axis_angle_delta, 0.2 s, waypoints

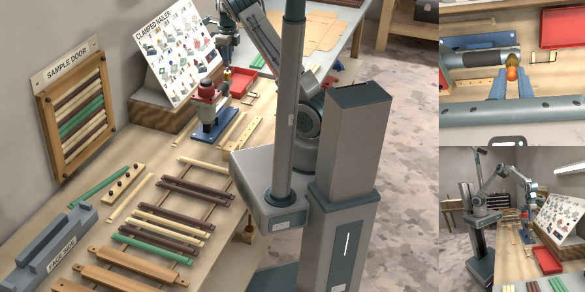R 629 69 215, 0 0 -100, 74 -67 0, 16. Base. Camera -1114 654 1179, 77 -24 -59, -31 -95 -1

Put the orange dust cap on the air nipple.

position: 0.0 0.0 -0.3; gripper: 1.1
base: 0.0 0.0 0.0
